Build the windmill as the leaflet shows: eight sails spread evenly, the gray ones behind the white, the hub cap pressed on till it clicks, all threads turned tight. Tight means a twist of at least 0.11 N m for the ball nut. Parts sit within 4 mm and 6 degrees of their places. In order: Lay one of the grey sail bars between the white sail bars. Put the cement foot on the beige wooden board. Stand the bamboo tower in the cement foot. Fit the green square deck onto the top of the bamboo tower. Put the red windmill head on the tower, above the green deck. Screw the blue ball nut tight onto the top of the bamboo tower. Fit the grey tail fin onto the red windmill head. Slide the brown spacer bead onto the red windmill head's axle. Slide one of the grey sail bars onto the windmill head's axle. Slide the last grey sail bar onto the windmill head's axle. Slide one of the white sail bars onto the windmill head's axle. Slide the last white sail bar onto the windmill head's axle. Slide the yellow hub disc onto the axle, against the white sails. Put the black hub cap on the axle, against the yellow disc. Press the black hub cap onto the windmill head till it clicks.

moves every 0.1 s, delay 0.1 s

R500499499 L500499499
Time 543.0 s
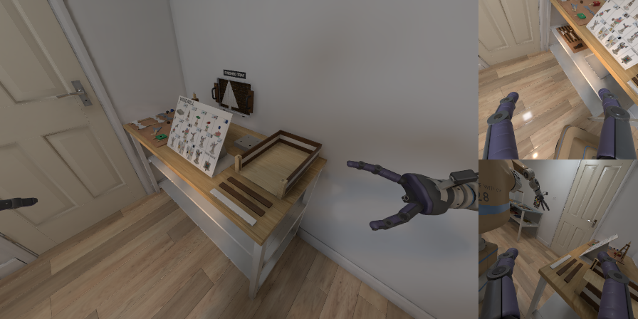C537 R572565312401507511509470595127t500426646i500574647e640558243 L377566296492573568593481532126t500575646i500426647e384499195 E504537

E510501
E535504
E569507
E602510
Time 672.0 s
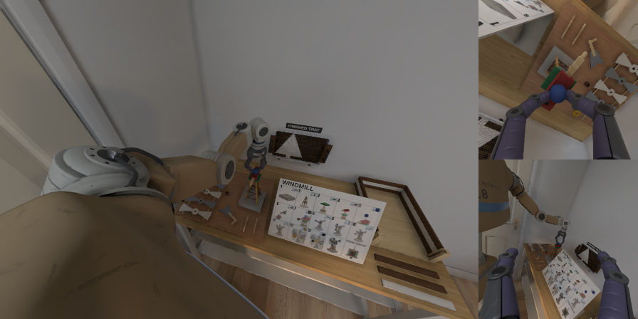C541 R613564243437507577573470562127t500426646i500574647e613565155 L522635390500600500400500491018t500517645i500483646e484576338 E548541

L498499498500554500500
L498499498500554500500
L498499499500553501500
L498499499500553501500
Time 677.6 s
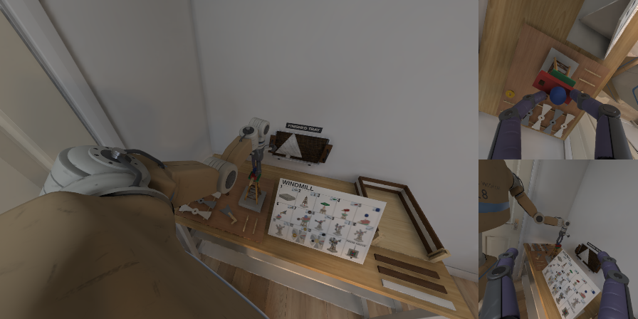C541 R613564243437507577573470562127t500426646i500574647e613565155 L522635389500600500536499407038t500527646i500473646e485583332 E548541

L498499499501446500500
L499499499501450500500
L499499499500468500500
hold
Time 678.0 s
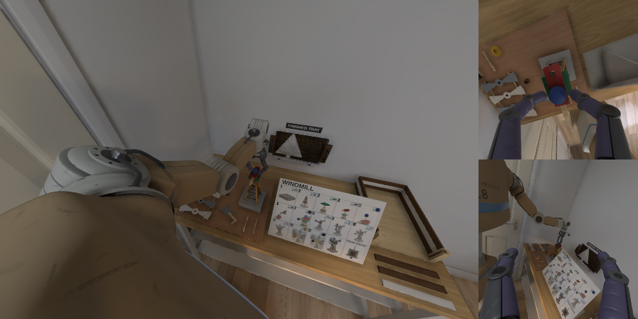C541 R613564243437507577573470562127t500426646i500574647e613565155 L522635389500600500586500448038t500527646i500473646e486582332 E548541

hold
hold
Lt500488500i500511501
hold
L498499499500500500500t500494499i500511500
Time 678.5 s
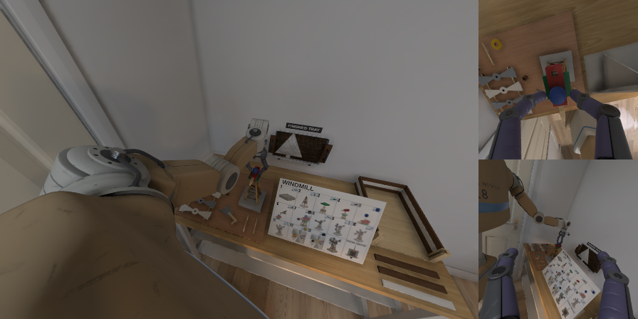C541 R613564243437507577573470562127t500426646i500574647e613565155 L522635389500600500586500449028t500521647i500477647e486582332 E548541

Lt500498499i500502499
Lt500491496i500512495
Lt500484494i500520492
L498498499t500482493i500524490
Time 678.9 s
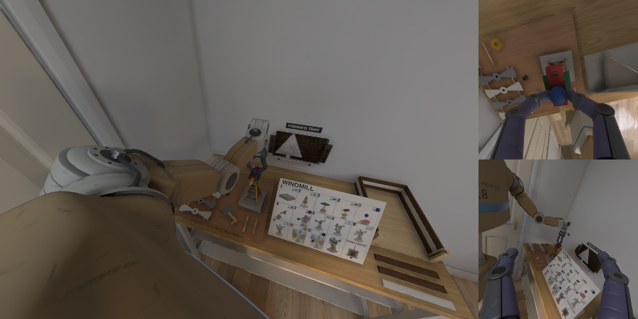C541 R613564243437507577573470562127t500426646i500574647e613565155 L521635389500600500586500449021t500518646i500481647e486582332 E548541

Li500524489
Li500524490
Li500523490
Lt500485494
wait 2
L498498500500516500500
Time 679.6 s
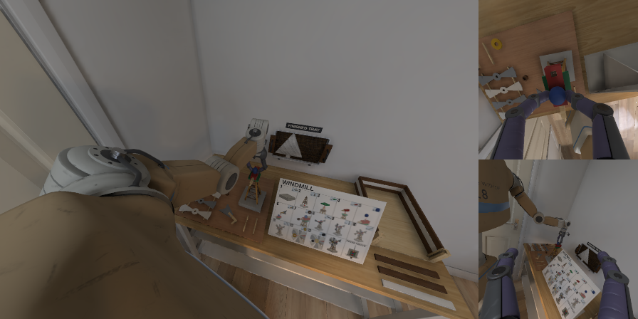C541 R613564243437507577573470562127t500426646i500574647e613565155 L521635389500600500586500449019t500517646i500481646e486582332 E548541

L498498500500532500500
L498499499500540500500
L498499499500541500500
L499499499500541500500
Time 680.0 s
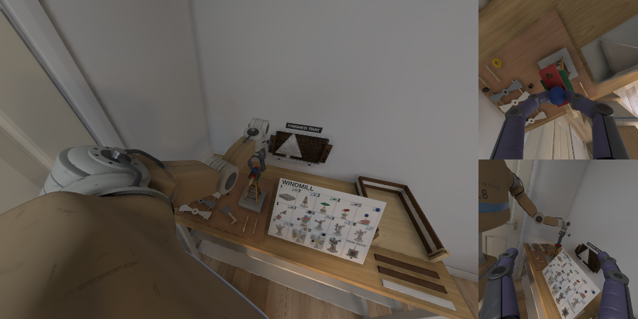C541 R613564243437507577573470562127t500426646i500574647e613565155 L521635389500600500556500417019t500517646i500481646e485583332 E548541

L499498499500537500500
L499498499500524500500
L498498499
hold
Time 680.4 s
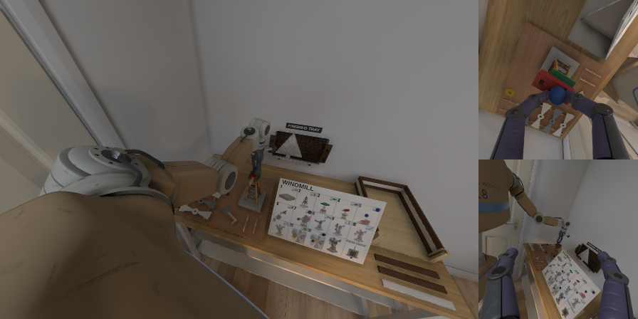C541 R613564243437507577573470562127t500426646i500574647e613565155 L521635389499600500516500401019t500517646i500481646e485583332 E548541

hold
L498498499499520500500
L499498499499541500500
L499499500500550499500
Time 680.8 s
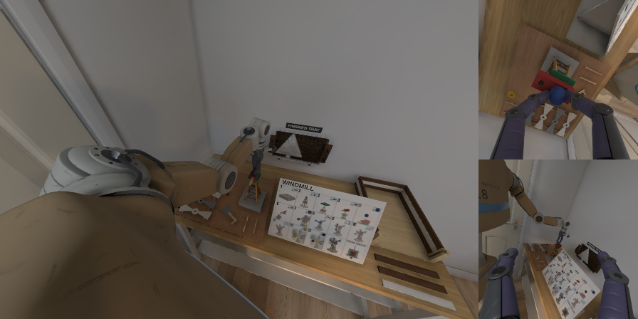C541 R613564243437507577573470562127t500426646i500574647e613565155 L521635389499600500498500400019t500517646i500481646e485582332 E548541

L498499500500547499500
L498498499500529500500
L499498499500512500500
hold
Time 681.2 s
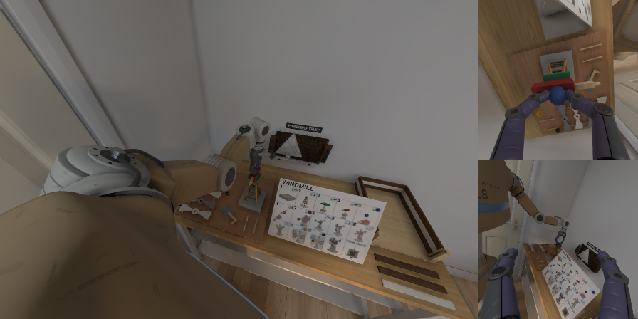C541 R613564243437507577573470562127t500426646i500574647e613565155 L521635389500600500447500415019t500517646i500481646e485582333 E548541

hold
L498498499
hold
L498498499500511500500
L499498499500531500500
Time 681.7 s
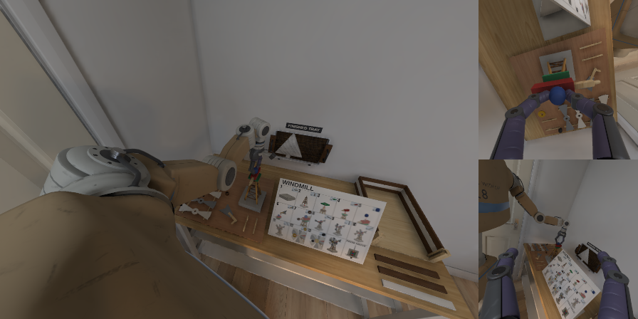C541 R613564243437507577573470562127t500426646i500574647e613565155 L521635389500600500446500416019t500517646i500481646e485582333 E548541

L499498499500545500500
L498499499499549500500
L498499499499539500500
L498498499500521500500
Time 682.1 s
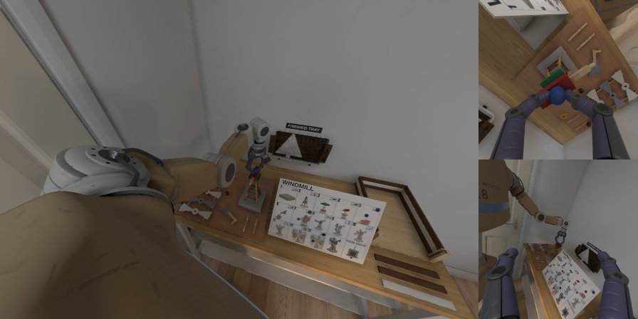C541 R613564243437507577573470562127t500426646i500574647e613565155 L521636390500600500407500463019t500517646i500481646e484578336 E548541

hold
hold
hold
hold
L499498498
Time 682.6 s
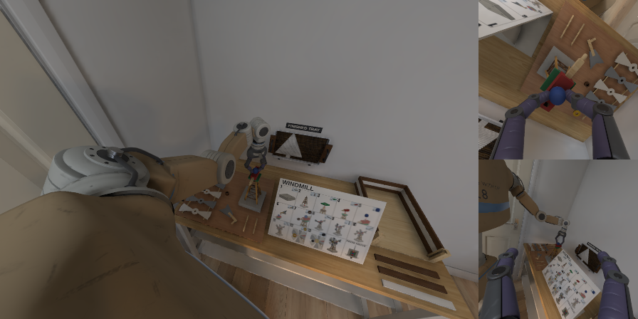C541 R613564243437507577573470562127t500426646i500574647e613565155 L521635389500600500404500473019t500517646i500481646e484578336 E548541

hold
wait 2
L498497498500518500500e499490508
L498497499500535500500
L499498499499542500500
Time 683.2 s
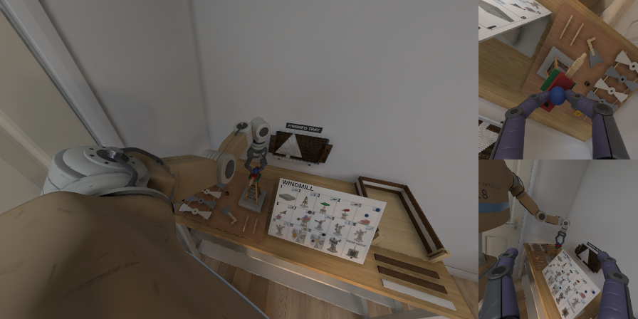C541 R613564243437507577573470562127t500426646i500574647e613565155 L521635389499600500401499489019t500517646i500481646e484576338 E548541

L498498499499540500500
L498498498500526500500
L498497498500510500500
hold
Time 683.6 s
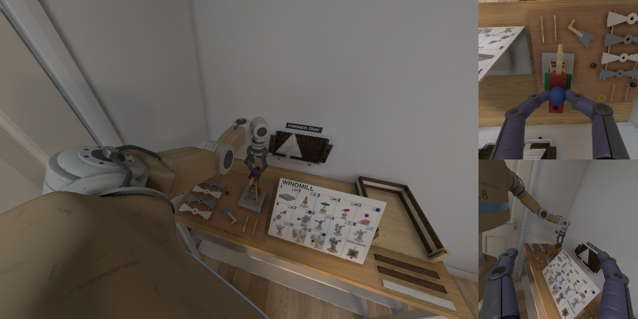C541 R613564243437507577573470562127t500426646i500574647e613565155 L522635389499600500406499533019t500517646i500482646e483572341 E548541

hold
L498498498500508499500
L498498498500515500500
L498498498500512500500
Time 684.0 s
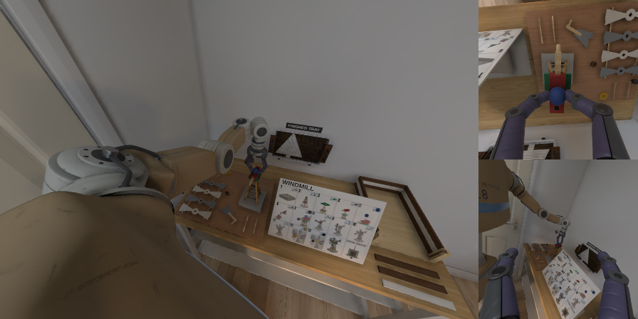C541 R613564243437507577573470562127t500426646i500574647e613565155 L521635389500600500408500538019t500517646i500482646e483572341 E548541

hold
hold
Li500521491
Lt500496500i500512497
Lt500515505i500488505
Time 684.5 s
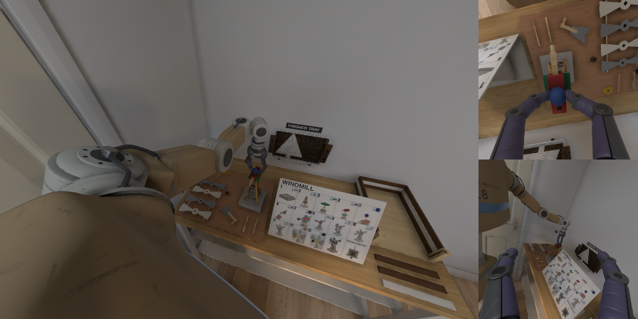C541 R613564243437507577573470562127t500426646i500574647e613565155 L521635389500600500412499547019t500517646i500482646e483571341 E548541

Lt500534506i500462505
Lt500550500i500452501
Lt500540496i500458496
Lt500525494i500474494
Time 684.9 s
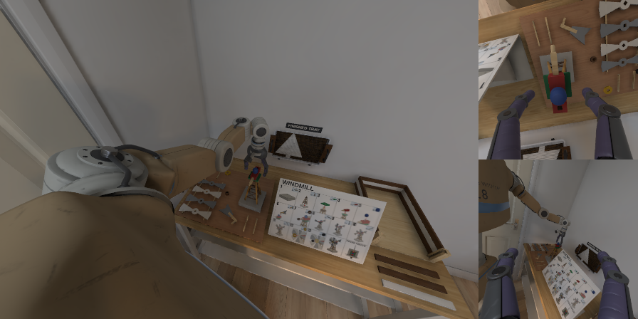C541 R613564243437507577573470562127t500426646i500574647e613565155 L521635389500600500412499548108t500564650i500439650e483571342 E548541

Lt500508497
Lt500503499
Lt500501500i500498500
Lt500502499
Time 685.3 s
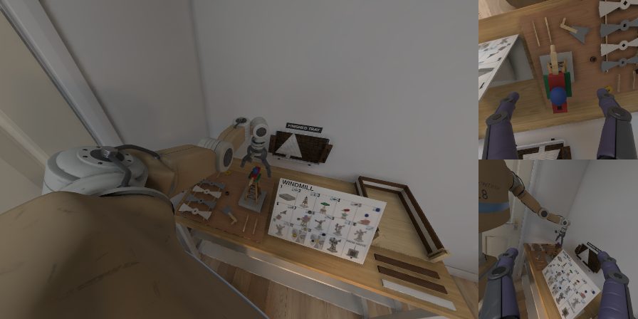C541 R613564243437507577573470562127t500426646i500574647e613565155 L521635389500600500412499548126t500573647i500426646e483571342 E548541

L499497499t500499499i500505500
L499489499t500488500i500512500
L498480499i500512500
L499476498499498502500t500489500i500511500
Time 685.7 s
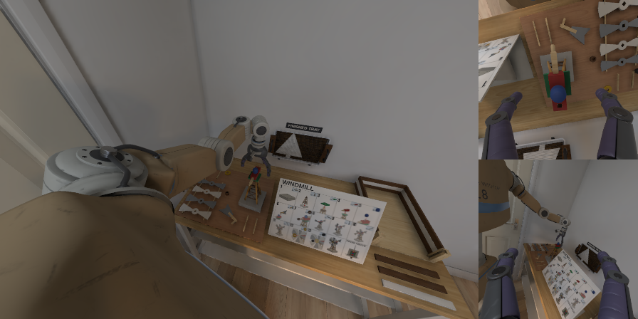C541 R613564243437507577573470562127t500426646i500574647e613565155 L522631390500600500412500548111t500564647i500437647e483570342 E548541

L499478496498495506500t500493500i500511500
L501484493498491512500t500495500i500511500
L502491489498487518500t500495500i500511500
L502500482499483521500t500494499i500511498
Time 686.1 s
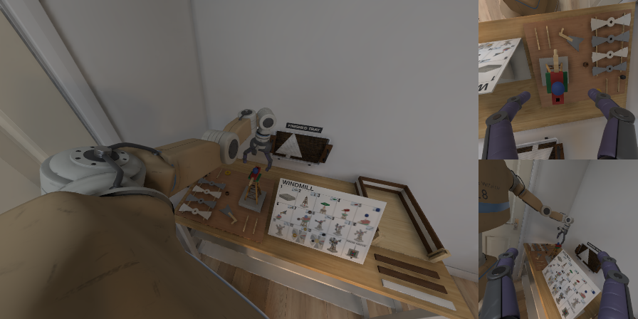C541 R613564243437507577573470562127t500426646i500574647e613565155 L522626388488599497409490539093t500557647i500448647e487565343 E548541

L502507475502481521500t500493500i500511494
L500516468506480520500t500492500i500512489
L497525461510479518500t500492499i500513486
L492535456513480514500t500492495i500511489
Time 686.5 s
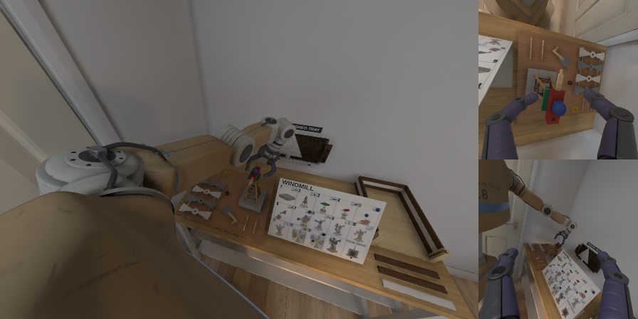C541 R613564243437507577573470562127t500426646i500574647e613565155 L522632376457590494410458507065t500547646i500465637e498564336 E548541

L487542455516481511500t500492492i500510494
L480547460518481505500t500491490i500508498
L473549467520482500500t500488488
L465551476521483495500i500504500
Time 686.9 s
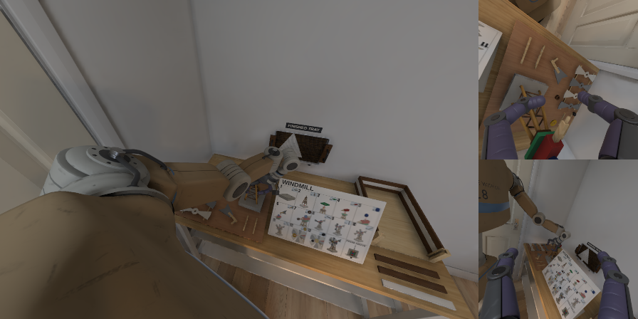C541 R613564243437507577573470562127t500426646i500574647e613565155 L515652360450586504417453472042t500534635i500476631e489589322 E548541

L460550487522485491500t500493495
L457548499520486486500t500495499
L456545508518488483500t500495500
L462541512514489481500t500503502i500502499
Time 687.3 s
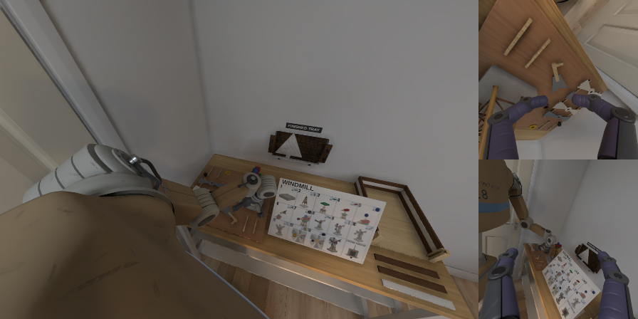C541 R613564243437507577573470562127t500426646i500574647e613565156 L499672358462590520420479444032t500526630i500478631e465603315 E548541

L471536512510492480500t500497500i500500499e450504495
L483527509506495485500i500499500
L492522505503498492500i500499501
L498513502
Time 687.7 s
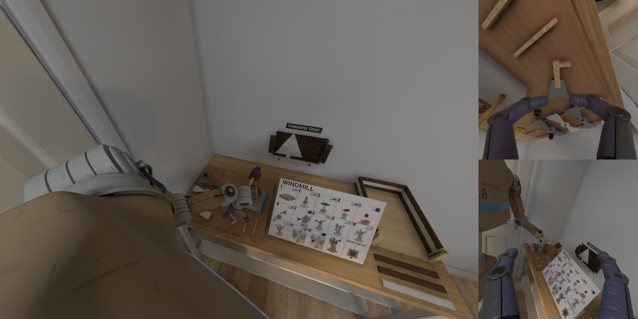C541 R613564243437507577573470562127t500426646i500574647e614565156 L492685362479594527423501436029t500524630i500477630e451604314 E548541

hold
L499499500
hold
L498499499
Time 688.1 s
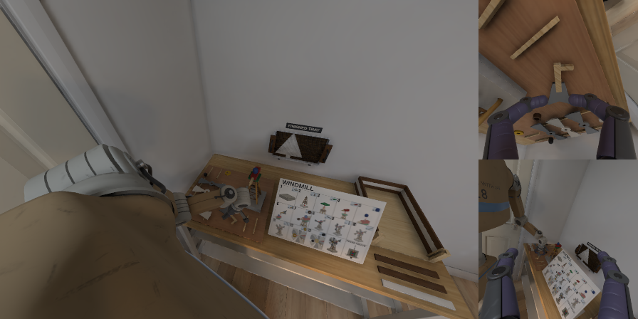C541 R613564243437507577573470562127t500426646i500574647e613565156 L492687362479594527423501436029t500523630i500477631e451604314 E548541

hold
hold
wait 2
L500499500
L500500501
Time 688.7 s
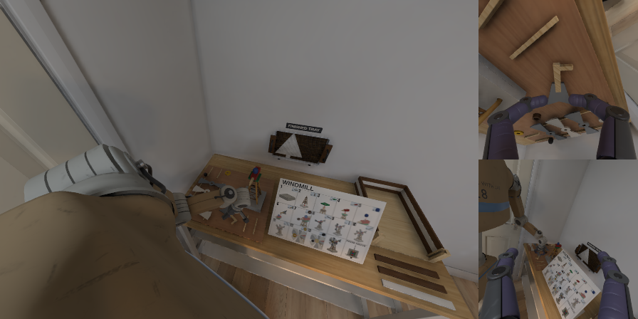C541 R613564243437507577573470562127t500426646i500574647e613565156 L492687362479594527423501436029t500523630i500477631e451604315 E548541

hold
hold
hold
L499506500499500500500
L499513500498499500500
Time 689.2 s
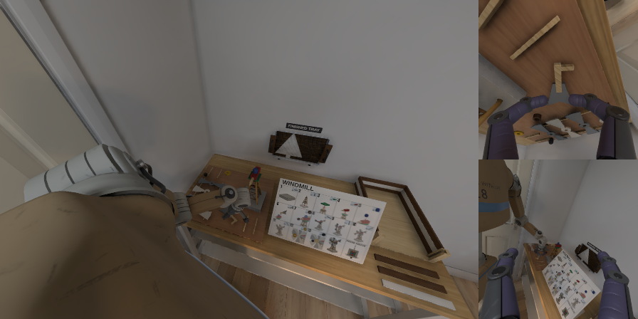C541 R613564243437507577573470562127t500426646i500574647e613565156 L492687362479594527423501436029t500523630i500477631e452603315 E548541

L499518500498499500500
L499519499
L499517499499500500500
L499512499
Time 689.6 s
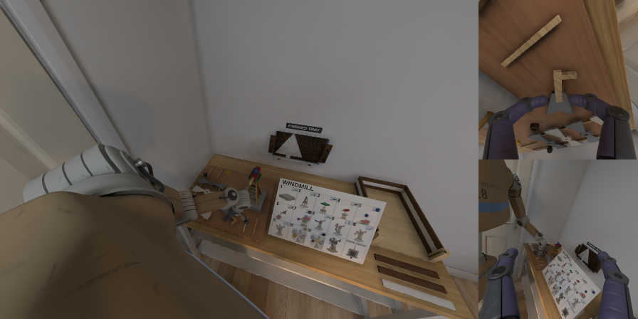C541 R613564243437507577573470562127t500426646i500574647e613565156 L492695362479595524424499436029t500523630i500477631e458603316 E548541

L499506500
hold
hold
hold
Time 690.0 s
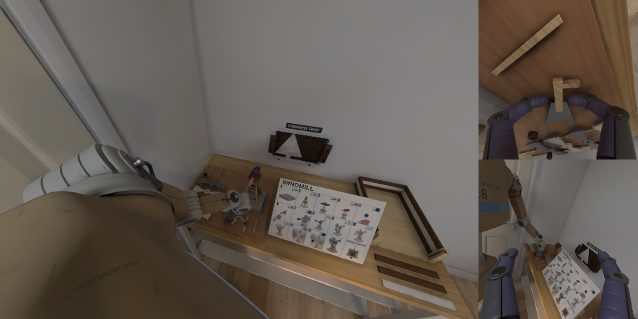C541 R613564243437507577573470562127t500426646i500574647e613565156 L492698362479595524424499436029t500523630i500477631e460603316 E548541

Lt500496500i500505500
hold
Li500506500
Lt500497500i500506500
Lt500497500i500506500
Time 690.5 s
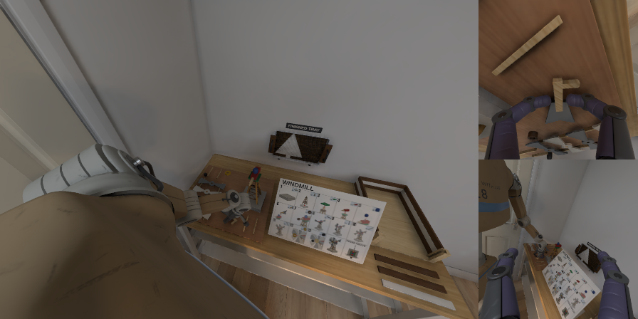C541 R613564243437507577573470562127t500426646i500574647e613565156 L492698362479595524424499436019t500519630i500483631e460603316 E548541

Lt500497500i500506500
Lt500497500i500506500
Lt500496500i500506500
Lt500496500i500506500
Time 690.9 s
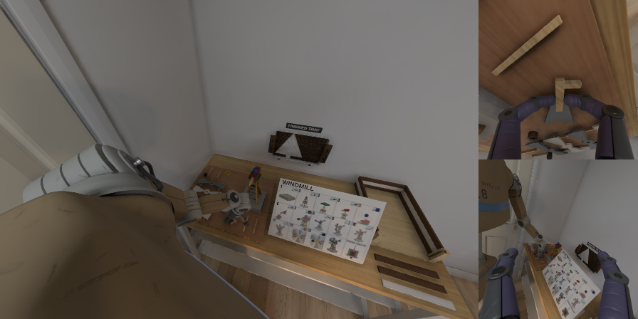C541 R613564243437507577573470562127t500426646i500574647e613565156 L492698362479595524424499436009t500515631i500490632e460603316 E548541

Lt500499499i500503498
Lt500496496i500508494
Lt500493494i500513490
Lt500492494i500513491
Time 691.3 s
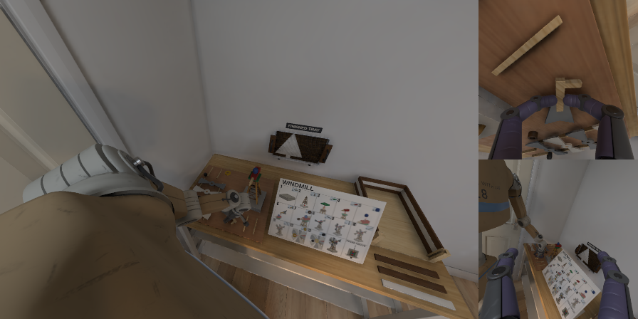C541 R613564243437507577573470562127t500426646i500574647e613565156 L492698362479595524424499436007t500515629i500491630e460603316 E548541

Lt500491496i500514492
Lt500491496
hold
Li500514491
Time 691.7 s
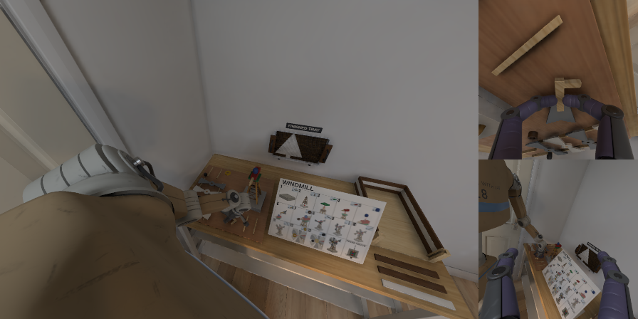C541 R613564243437507577573470562127t500426646i500574647e613565156 L492698362479595524424499436006t500514630i500491631e460603316 E548541

L499494499
L499485499
L496474497
L490466493
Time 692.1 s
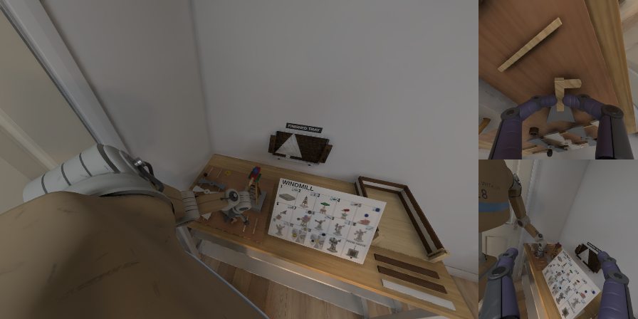C541 R613564243437507577573470562127t500426646i500574647e613565156 L492692362479595524424499436006t500514630i500491631e455603315 E548541

L481464486
L470467479
L463470473
L461471471
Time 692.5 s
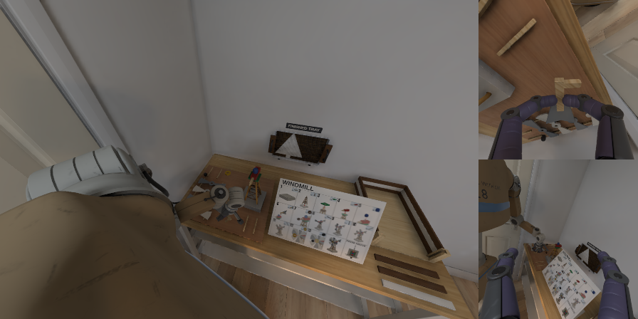C541 R613564243437507577573470562127t500426646i500574647e613565156 L482679354479595524423500436006t500514630i500491631e440606304 E548541

L462472471
L460472470
L461473470
L461472470
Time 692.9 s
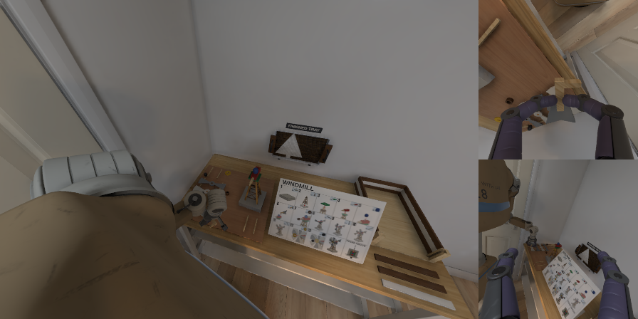C541 R613564243437507577573470562127t500426646i500574647e614564156 L466667342479595524423500436006t500514630i500491631e429606285 E548541

L462473471
L464474473
L469478477
L476483482e503491466
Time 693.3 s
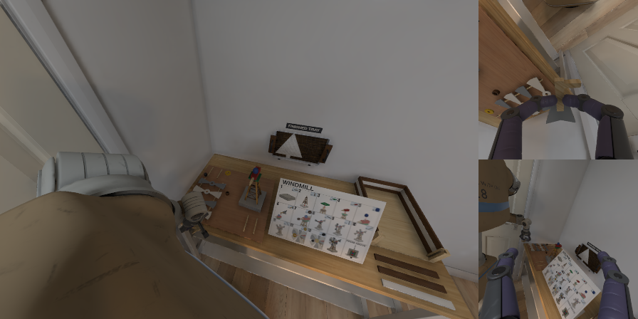C541 R614564243437507577573470562127t500426646i500574647e614564157 L452657331479595524423500436006t500514630i500491631e426602264 E548541

L484489489e504495479
Le501498492
hold
hold
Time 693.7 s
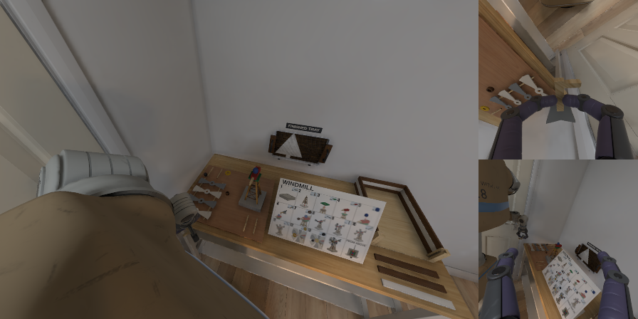C541 R614564243437507577573470562127t500426646i500574647e614564157 L448654329479595524424499435006t500514630i500491631e427600258 E548541

L498499500
hold
hold
B500501497
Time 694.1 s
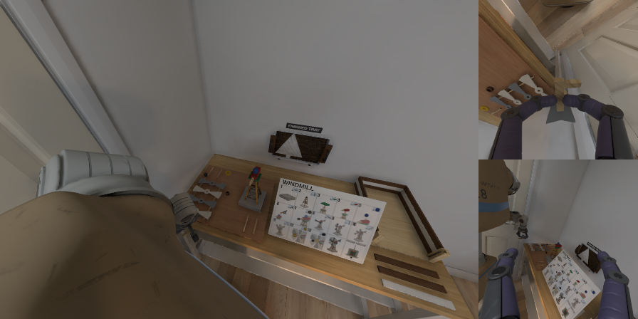C541 R614564243437507577573470562127t500426646i500574647e614564157 L448654329478595524424499435006t500514630i500491631e427600258 E548541

B499505487
B498511473
B498518458
B498522446
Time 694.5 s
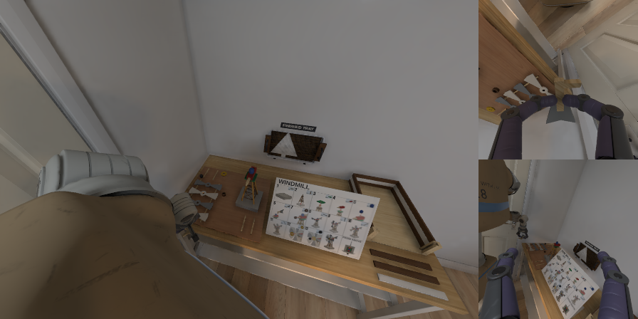C541 R613564243437507577573470562127t500426646i500574647e613565157 L448654329478595524424499435006t500514630i500491631e426600258 E548541

L498500501 B497526436
B497529429
Li500515490 B497532424
B497531425
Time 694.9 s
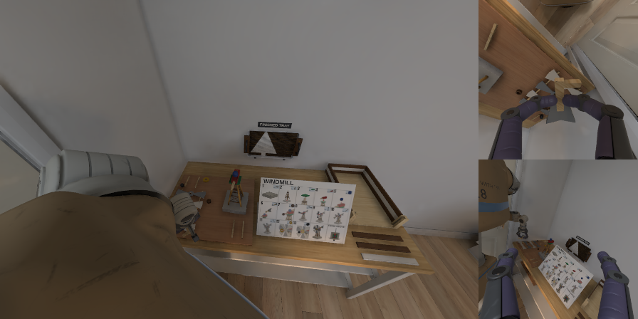C541 R613564243437507577573470562127t500426646i500574647e614565157 L448654329478595524424499435006t500514630i500491631e427600258 E548541

B497530425
B498527433
B498524441
B498520451
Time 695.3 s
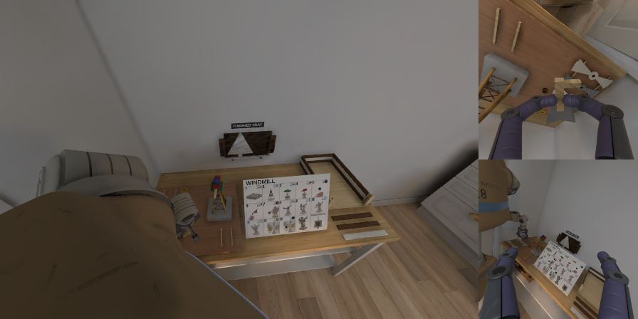C541 R614564243437507577573470562127t500426646i500574647e614564156 L449654329478595524424499435006t500514630i500491631e427600258 E548541

B498515463
B498509479
hold
hold
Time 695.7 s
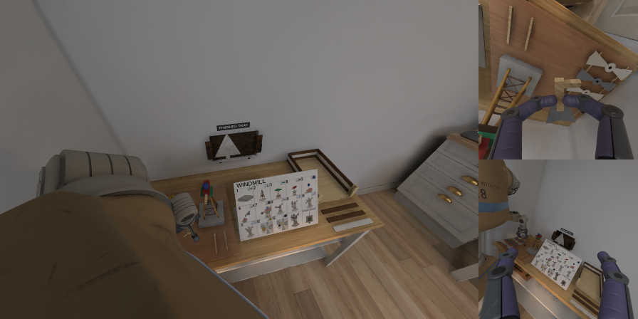C541 R614564243437507577573470562127t500426646i500574647e614564156 L449654328478595524424499435006t500514630i500491631e427600258 E548541

hold
hold
hold
hold
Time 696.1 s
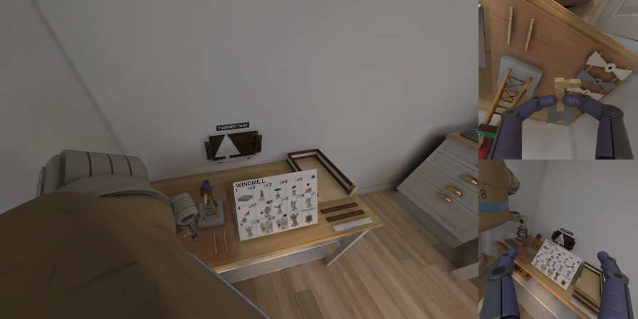C541 R614564243437507577573470562127t500426646i500574647e614564157 L448654329478595524424499435006t500514630i500491631e426600258 E548541

hold
hold
hold
R498502500e500503501 L499503500e497503502
R498508500e500510501 L499509500e493508503
